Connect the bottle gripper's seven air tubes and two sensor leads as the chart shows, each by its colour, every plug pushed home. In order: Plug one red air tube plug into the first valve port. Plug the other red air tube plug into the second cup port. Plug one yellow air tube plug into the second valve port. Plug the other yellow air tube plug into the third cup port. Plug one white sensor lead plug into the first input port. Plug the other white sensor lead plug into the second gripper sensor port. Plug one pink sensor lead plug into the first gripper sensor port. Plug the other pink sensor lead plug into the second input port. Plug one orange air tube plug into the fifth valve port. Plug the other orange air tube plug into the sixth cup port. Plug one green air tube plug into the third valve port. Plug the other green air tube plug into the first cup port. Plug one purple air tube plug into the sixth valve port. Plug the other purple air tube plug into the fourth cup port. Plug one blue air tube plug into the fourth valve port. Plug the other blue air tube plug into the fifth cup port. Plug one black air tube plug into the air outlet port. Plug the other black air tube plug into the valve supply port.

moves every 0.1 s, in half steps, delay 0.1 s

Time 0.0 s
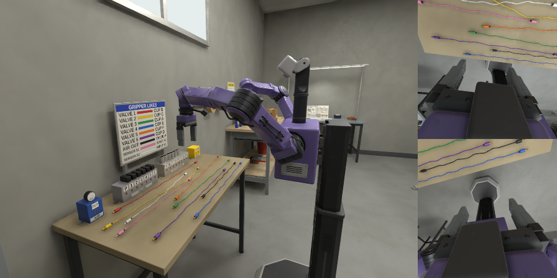C512 R553544556500600500546500589094e619502606 L473554484500600500546500589094e527508420

hold
B501500503
B504500511
B508500523
L497502498 B513500534
B517501545
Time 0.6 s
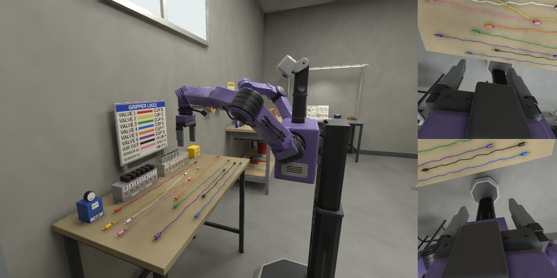C512 R551544554500600500543500590094e614502607 L472554481500600500543500590094e528508418

B521501555
R497500498 L500500497 B524501563
B526502569
B528502576
R500500497 L500500497 B530502579
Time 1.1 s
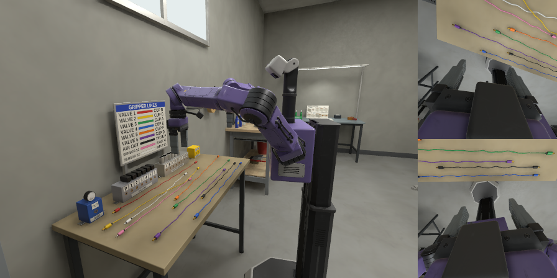C512 R527544541500600500521500598094e581502608 L468554451500600500521500598094e535508405

B531502580
B531502583
L501500498 B531503582
B530502580
B528502574
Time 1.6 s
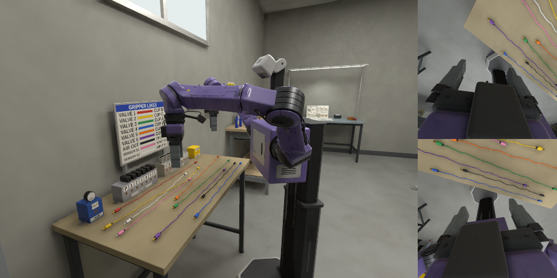C512 R504544520500600500495500600094e535502597 L471554418500600500495500600094e550508390

B526502569
B524502563
B521501553
L499500502 B517501543
B513501534
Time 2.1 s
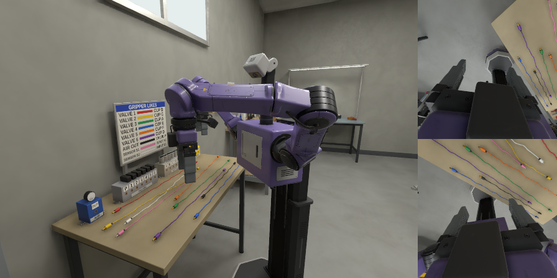C512 R488544494500600500469500595094e501502578 L482554387500600500469500595094e565508380

B509501524
R502498504 L502498504 B504501511
L499498504 B501501500
R501500506 B501501489
B503500478
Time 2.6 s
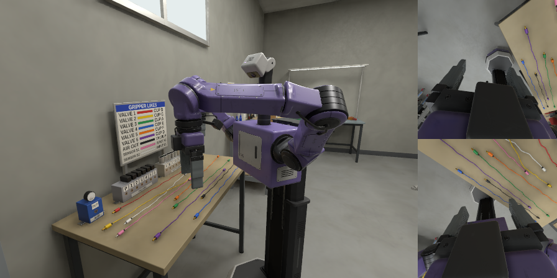C512 R485544488500600500464500593094e492502571 L485554380500600500464500593094e569508379

B505500468
B507500458
R499500502 L496500502 B508500449
B509500441
L499498504 B510500434
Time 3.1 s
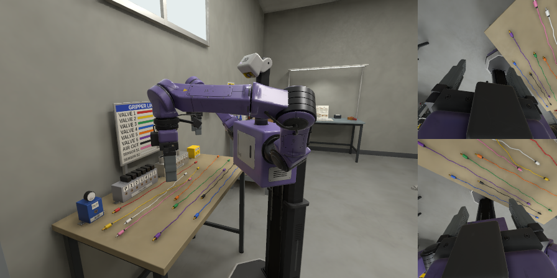C512 R482544500500600500478500597094e498502580 L466554394500600500478500597094e552508380

B512500428
R499500502 B512500422
B513500418
R500500503 L499500502 B513499414
B514499413
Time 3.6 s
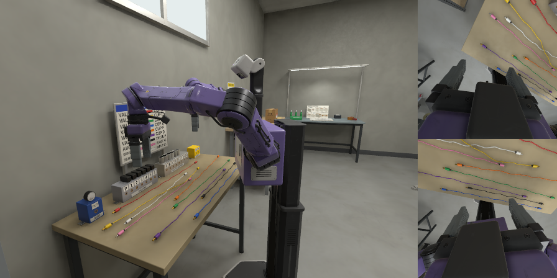C512 R480544523500600500504500600094e517502595 L437554425500600500504500600094e517508388

B514499413
B514499415
B513499417
B512499421
B511499426
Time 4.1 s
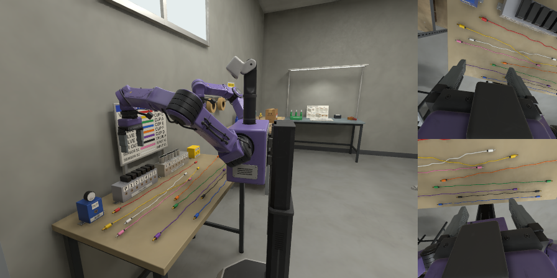C512 R486544549500600500534500594094e542502607 L415554468500600500534500594094e480508409

B511500433
B510500441
R498500499 L501500498 B508500450
B507500458
L502500497 B505500469
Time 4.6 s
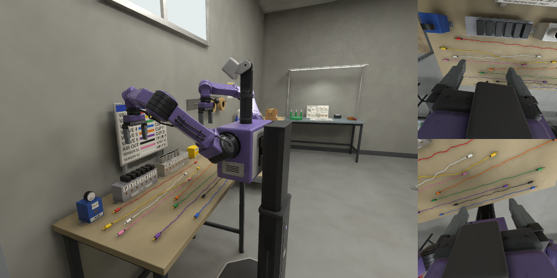C512 R494544564500600500552500586094e563502610 L408554499500600500552500586094e458508432

B504500479
R500500497 L501500496 B502500490
hold
hold
hold
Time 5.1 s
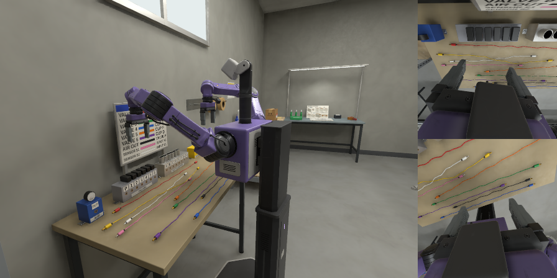C512 R497544569500600500558500582094e569502610 L407554510500600500558500582094e452508439

hold
hold
R492518511501504506460 L500502500500498500460
R481536523502510514460 L499504494500496500460
R468560538503518524460 L499508492502492501460
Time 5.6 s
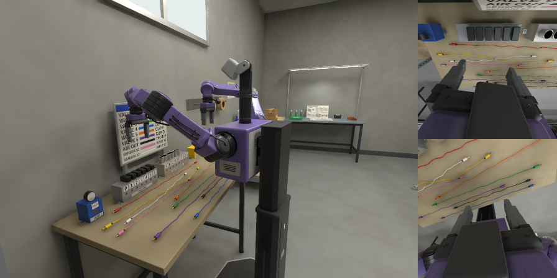C512 R496546570498600501558501581058e569502611 L407554509500600500557500582079e452508439

R459572547501522533468 L499510492502490501460
R454576548499526536500 L498512489502486501468
R450572546499526536500 L498514486500484503500
R450566543496526537500 L497518483500480503500
R448562539496526537500 L497518480500480503500
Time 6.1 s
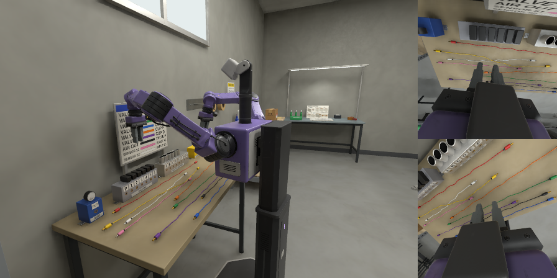C512 R487560579478597503569514571022e573511619 L407556507499600501550500587022e453508436

R449558537495528538500 L497518480503480502500
R448554534492526539500 L497518480503480502500
R450550533492526539500 L498518482503480502500
R450548533491524537500 L497518480500480503500
R451546531491524537500 L497520480500480503500
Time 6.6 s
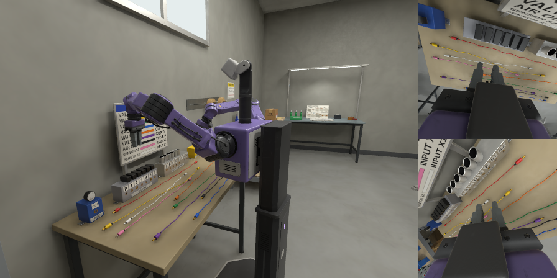C512 R475574588450587506575539554022e575521625 L406561502496600502535499594022e454510431

R451546531489522536500 L495520479500478503500e502512480
R452548530488520538500 L497520480500478503500e499518477
R454552531487520540500 L497518480500480503500e496522478
R455556529485518541500 L497518480500480503500e496522478
R456558527484514540500 L497518480500480503500e496522478
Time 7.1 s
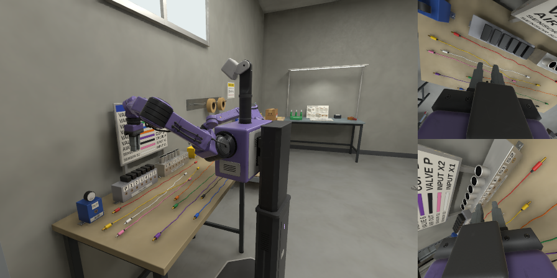C512 R464585594429570509568564537022e576530629 L405565498494600502519499598022e454513427

R459552523481510540500 L497518480500480503500e498522479
R464544516481508540500 L497518480500480503500e498524479
R470534511478504541500 L497518480500480503500e498524479
R474524506478500541500 L498518479500480503500e498524479
R478514504475494539500 L498518479500480503500e498524479
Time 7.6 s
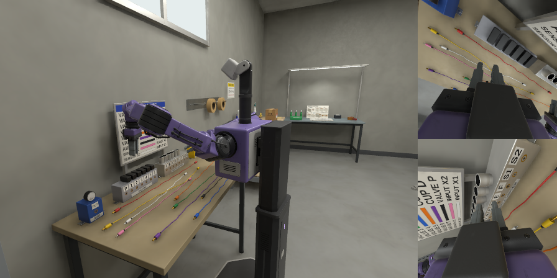C512 R456595598412547505547585522022e576545632 L404569494491600502504499600022e453518422

R480508500473490537500 L497518480499478504500e498524482
R484504501472486532500 L497520480499478504500e497526483
R490504500473480527500 L497520480499480504500e497528483
R492502504472474519500 L497518480500480503500e498528482
R495504511471470509500 L498518479500480503500e499526484
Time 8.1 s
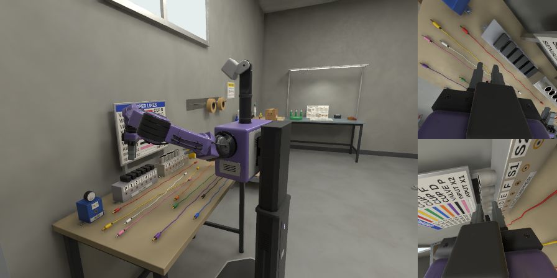C512 R452596598404526491525596508022e581561632 L404573490488599500489498599022e453524417

R497502518474468499500 L497518480500480503500e500522486
R500500520475468490500 L497520480499480502500e499528484
R504498518477470481500 L497518480498480503500e498528486
R510498514480472473500 L496518478498478503500e499526487
R515500513484476467500 L496520478499478504500e500528486
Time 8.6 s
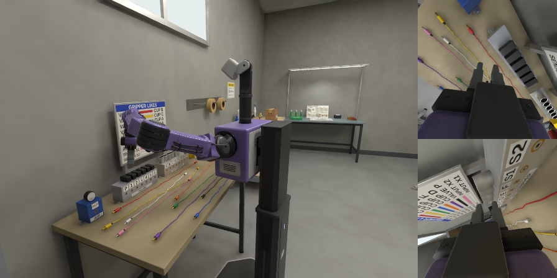C512 R452597601411524462529595492022e582564632 L403578485486599498472498596022e453530414

R518504513489480463500e479446505 L498520479500480503500e502526487
R521504512495484459500e479446502 L498520479500480503500e501528488
R520506514497488456500 L497518480499480502500e501526488
R518502516501494454500 L495518479498480503500e500526490
R517500517504500453500 L497518480498480503500e500526490
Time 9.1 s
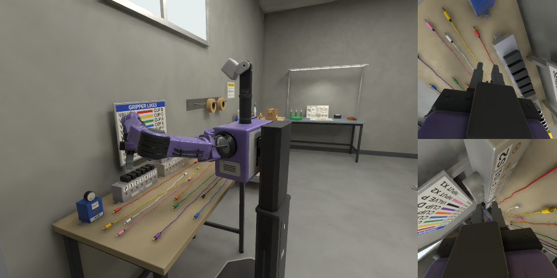C512 R456598604427545449556582492022e578552633 L402582480485599495457498590022e453536411

R517496517507504456500 L498518479498480503500
R517494517510508458500 L498518479499480502500
R516494519513512458500 L496518478498480503500
R515494520513514458500 L498518479498478503500e503528490
R515496520515516459500 L498520479498478503500
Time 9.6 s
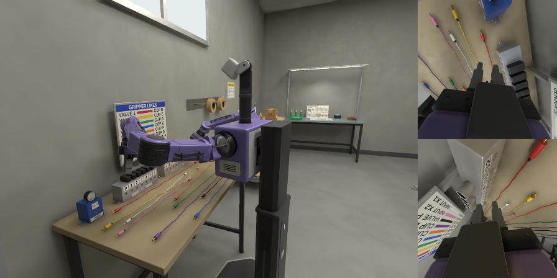C512 R460597608443569456580560492022e573538631 L401586475483598491444498583022e453541409

R515498520515518462500e468446480 L498520479498480503500
R516500519517520463500 L496518478498480503500
R519502518517520463500 L498518479498480503500
R518502516517520463500 L498518479499480502500
R518504516518520464500 L498520479499480502500
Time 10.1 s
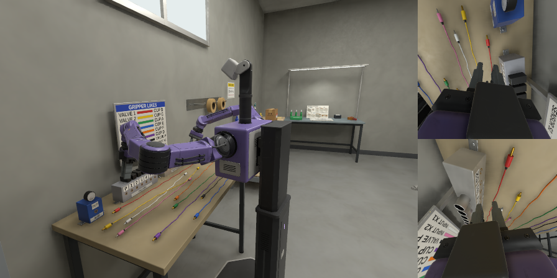C512 R463597613461588472592536486022e566526626 L401590471483598487431497572022e454546407

R517504514520520465500 L498518479499480502500
R518504513520520468500 L498518479498478503500
R521504512522522469500e456458461 L498518479498478503500
R522504511523522467500e454462458 L498518479498480503500
R521504508525522469500e451464455 L498518479498480503500
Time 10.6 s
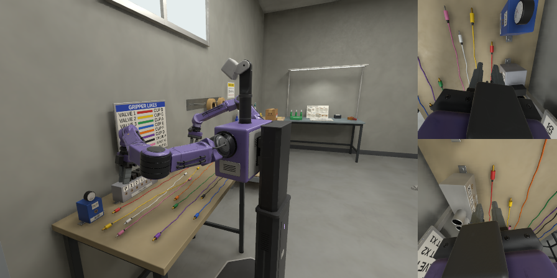C512 R467598616482598490595515474022e557515618 L400595466483597483420497560022e455550406

R521504505525522469500 L498518479496480502500
R520502502526520470500 L498516482497482500500
R522502501525518471500 L499514484497484500500
R518504498522514476500 L499512487499488502500
R513504499518512481500 L497512490499490502500
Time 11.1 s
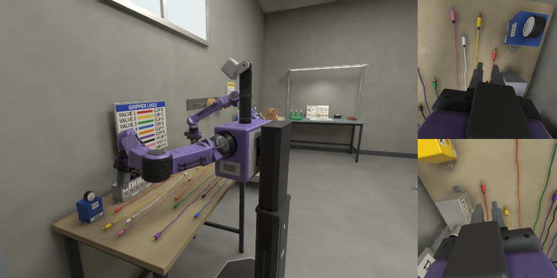C512 R472598617505599510592499460022e546507608 L400598462485597479413497549022e456552405

R507516505513508489500 L490518497
R498532513509508494500e475514494 L481528506
R494550523508506499500 L470544515
R490560527509508501500 L462554519
R491552523509506501500 L466548517
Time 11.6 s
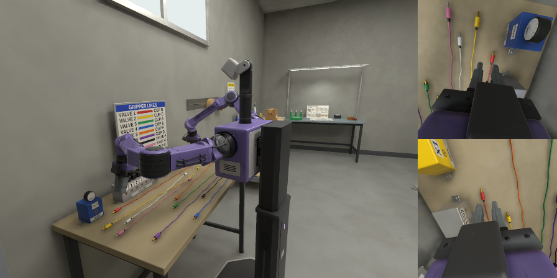C512 R472604619513597519589497454022e538508603 L396604462485596478411497546022e454550406

R494536515508504503500 L475534511
R497520508 L485518507502500501500
R499510504 L493510503
hold
hold
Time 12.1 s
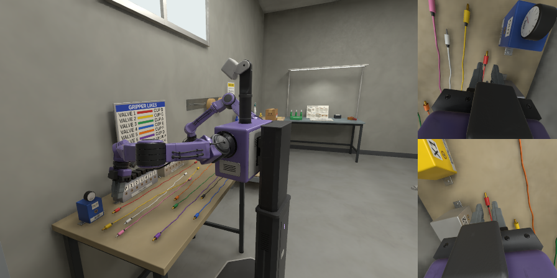C512 R471611622512597523588500452022e534511603 L392611464485596478411497546022e451544411

L499500502
hold
hold
R500518497 L501518498498500499500
R497538498500498500500e484522506 L501538496498498496500
R495564497e475534507 L499562494496498495500
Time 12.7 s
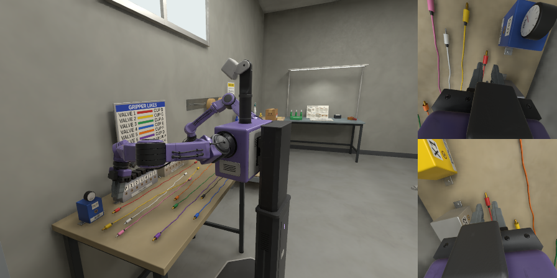C512 R471612622512597522588500452022e534512603 L391611465485597478411497546022e450544411

R493572495e471540506 L499574494
R495564497500498500500e473534503 L500566497500500497500
R498546499e482524502 L501546498
R501524498e492512501 L500522500
hold
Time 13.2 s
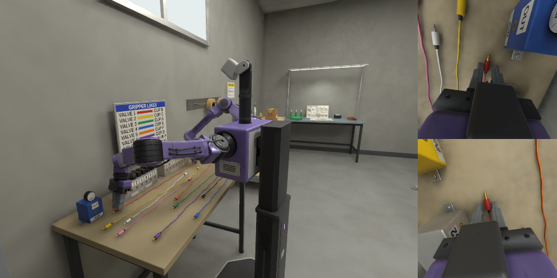C512 R470625621512597523588500453022e528519604 L391625464489597477411500545022e447544415

hold
R500500500500500500496 L500500500500500500496
hold
R500500500500500500482 L500500500500500500482
hold
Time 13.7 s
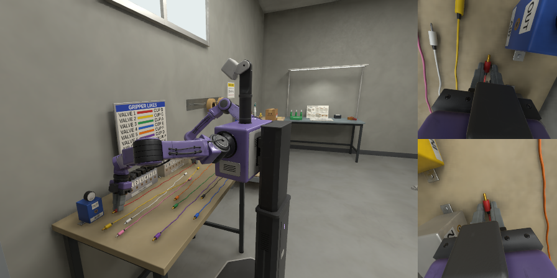C512 R470626621512597523588500453018e528519604 L391626464488597477411500545018e447544415

hold
hold
R502480497 L504480501
R505454493500496500500 L509458501500502500500
R504424488500492500500e532456493 L512428504500506500500
R503412478500486500500e536452491 L517414504500512500500
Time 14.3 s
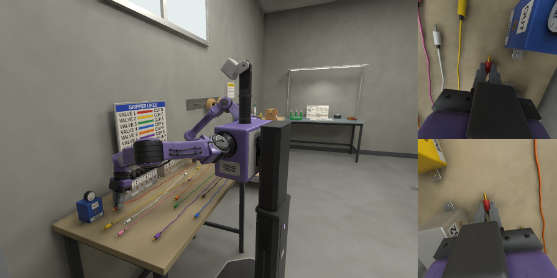C512 R470622620512597523589500454012e529517603 L392622464488597477411500545012e448544414

R496428465500476500500e527462490 L519426511498522499500
R486456451501464498500e514474488 L522452518498534499500
R478482445501456498500 L523478523498540499500
R476494441501454498500 L524492525500544500500
R476498441500454500500 L524498525500544500500
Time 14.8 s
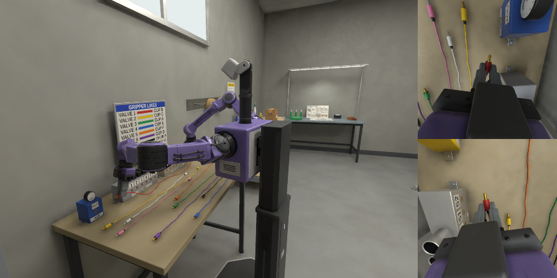C512 R469610613507596525596500473012e534510601 L396610467484597479421500561012e452546409

R477498439500454500500 L524498525500544500500
R476498441499454502500e493502495 L524498525500544500500
R476500441499454502500e492504497 L523498526500544500500
R476500441500454500500e491506499 L523500526500544500500
R477500439500454500500e489506495 L523498526500542500500
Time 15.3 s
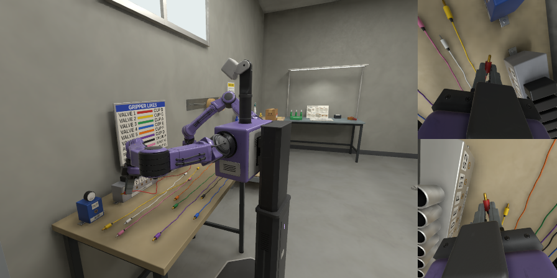C512 R463610598497596526599500512012e533509599 L402609473477596486449500586012e454550407

R475498438500454500500e489508495 L524500525500542500500
R475498438499454502500 L524498525500544500500
R475498438499454502500 L524498525500544500500
R477500439500454500500 L525498527500544500500
R477500439500454500500 L525500527500544500500
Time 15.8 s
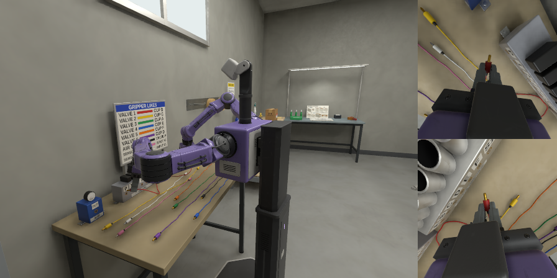C512 R457609585488596524589500546012e530510597 L407609478474596494480500598012e456553405

R475500438500454500500e484514498 L526500526500544500500
R475498438499454502500e484518501 L526500526500544500500
R477500439500454500500e484520501 L526500526500542500500
R475504445499454502500e483522500 L517506527500542500500
R472514453500454500500e479528502 L509516526500542500500
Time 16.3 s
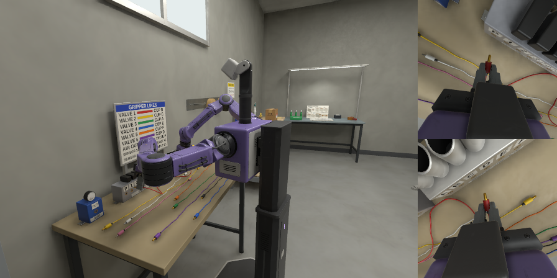C512 R452609571480596518567500574012e527513596 L412609484473596503513501599012e457555404

R463532473499456502500e474542509 L490536525501542498500
R457550494500460500500e472556515 L474550523503538500500
R459546510499472502500 L465544522502526501500
R465532514499484502500 L468528517502514501500
R479514512 L480510510
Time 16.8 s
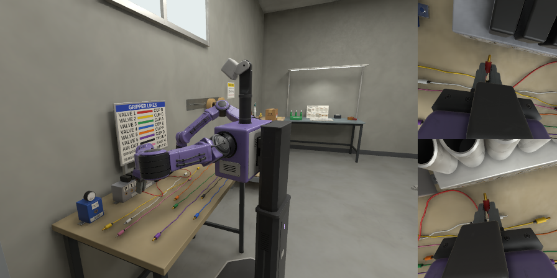C512 R444617567476596511543500590012e521523598 L409617489476596510540500592012e454552406

R492504504502498501500 L492502504502502501500
R500500500
hold
hold
hold
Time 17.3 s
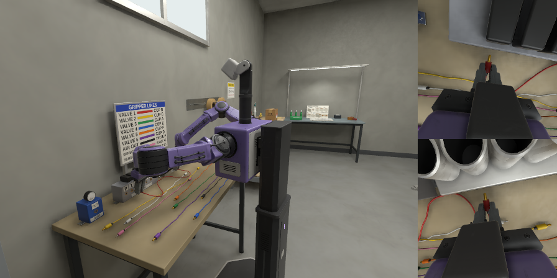C512 R442618568475596511541500591012e520525598 L407618490475596512541500591012e453549408

hold
hold
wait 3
R489500505500500503500 L490500503500500503500
R481502509501500506500 L480502508501500506500
R475502511 L473502510
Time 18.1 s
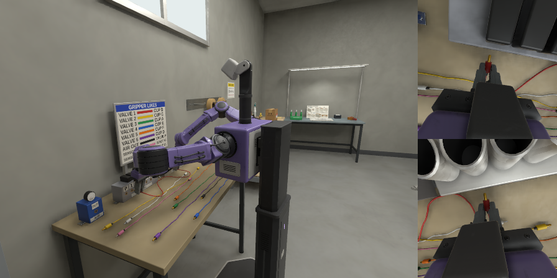C512 R442618568475596511541500591012e520525598 L407618490475596512541500591012e453549408

R475502511502500504500 L475502511
R475502511502500504500 L475500511502500504500
R474502513503500507500 L473500510503500507500
R470502515 L469500512
R467500516502500504500 L469500512
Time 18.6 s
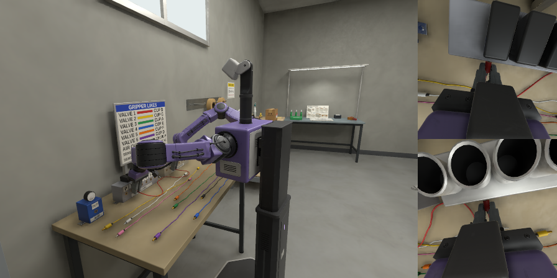C512 R438619570473595512541500591012e518527597 L402619492472595512541500591012e450545412

R467498516498500496500e492520501 L469498512498498496500
R467498516496500492500e492522504 L470496511497498490500
R474500513498500496500 L473498510498498496500
R481502509501500506500 L481500506503500507500
R488502506 L488500504503500510500
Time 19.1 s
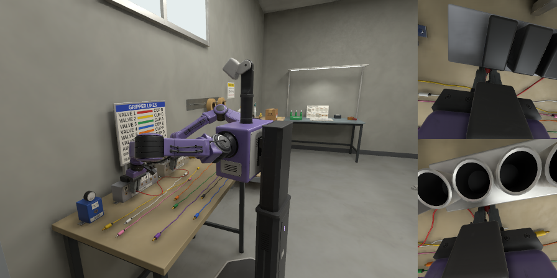C512 R436618571478597510541500591012e517530597 L401618493478597510541500591012e447540416

R495502504502500504500 L496500499504500505500
R499502502 L500500500
R502500501 L501500498
L501498498
L501498498500500500500
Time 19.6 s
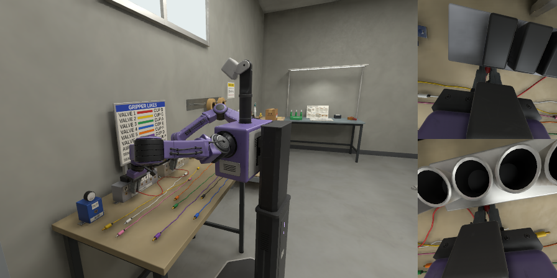C512 R436618571475596511541500591012e518528597 L401618493475596511541500591012e449542414

hold
hold
R500500500
L500500500500500500500
hold
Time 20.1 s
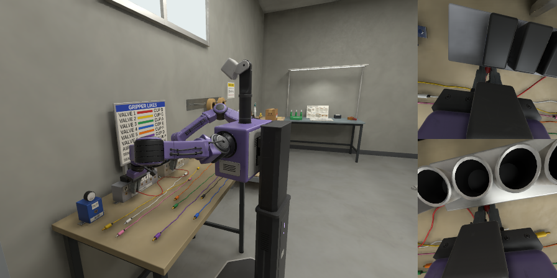C512 R436618571475596511541500591012e518528597 L401618493475596512541500591012e449543413

hold
hold
R500500500500500500510 L501500498500500500510
R500500500500500500509 L501500498500500500509
hold
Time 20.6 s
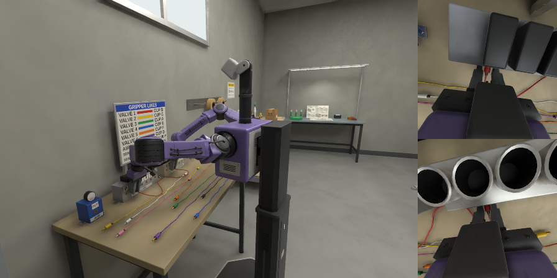C512 R436618571475596511541500591022e518528597 L401618493475596512541500591022e449543413

hold
R503498500 L502498501
R510484497500502500500 L507482497499496502500
R516464494500508500500 L516464492499492502500
R523454495498520499497 L517454476500480500500
R531458495498532496500 L513458458500470500500
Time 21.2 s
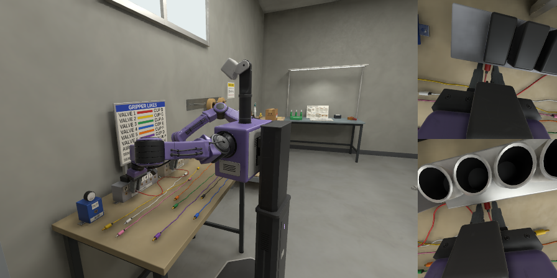C512 R437616570475596512542500591021e519526597 L402616492475596511540500592021e450543412

R530474499498540496500e509470487 L502474445498460499500
R528488503498544496500 L494490439498456499500
R523498506498546496500 L489500436498454499500
R523500506496548495500 L489502436500454500500
R525500506495548497500 L490502434498454499500
